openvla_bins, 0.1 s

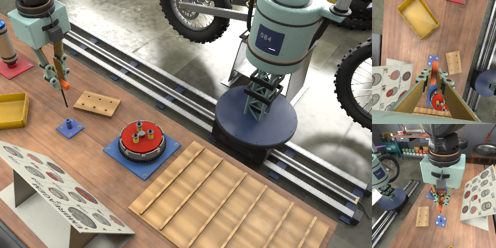R -383 -133 1055, -5 65 76, 58 -60 55, 16. Base. Camera 960, 6 -66 -75

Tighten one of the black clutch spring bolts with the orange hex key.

139 129 126 128 119 119 2 128 128 128
